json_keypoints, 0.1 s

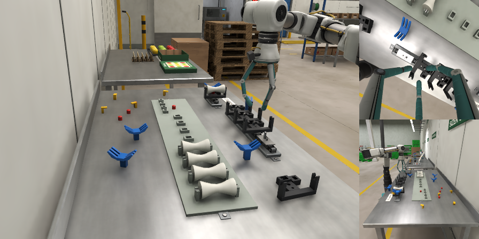R 176 -477 133, 0 0 -100, -39 -92 0, 45, tips 0 -29 199, 25 15 199, -25 14 200. Base. Camera 927 134 438, -53 -76 -37, -83 56 2
{"arm": {"points": [175.2, -477.4, 253.4, 188.4, -447.1, 133.5, 162.7, -507.0, 133.3], "thumb": [0.0, -28.8, 199.4], "index": [25.0, 14.5, 199.3], "middle": [-25.5, 14.4, 199.6]}, "base": [0.0, 0.0, 0.000]}

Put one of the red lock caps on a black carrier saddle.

{"arm": {"points": [175.5, -476.2, 253.8, 188.6, -446.0, 133.9, 163.0, -505.8, 133.7], "thumb": [0.0, -29.0, 199.5], "index": [24.6, 14.6, 199.2], "middle": [-25.6, 14.3, 199.5]}, "base": [-2.0, -2.7, 0.001]}
